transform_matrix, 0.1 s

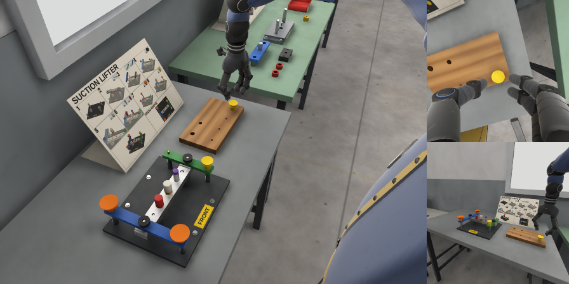R 744 -389 112, 0 0 -100, -16 -99 0, 41, tips 0 -32 176, 15 31 178, -15 32 178. Base. Camera 180 466 856, 43 -56 -71, -79 -61 0
matrix: 0.987 -0.163 -0.004 0.744 -0.163 -0.987 0.002 -0.389 -0.005 -0.001 -1.000 0.112; gripper: 0.041; thumb: 0.000 -0.032 0.176; index: 0.015 0.031 0.178; middle: -0.015 0.032 0.178
base: 0.000 0.000 0.000

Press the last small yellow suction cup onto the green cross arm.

matrix: 0.988 -0.156 0.008 0.744 -0.156 -0.988 0.001 -0.388 0.007 -0.003 -1.000 0.099; thumb: 0.000 -0.033 0.176; index: 0.015 0.031 0.177
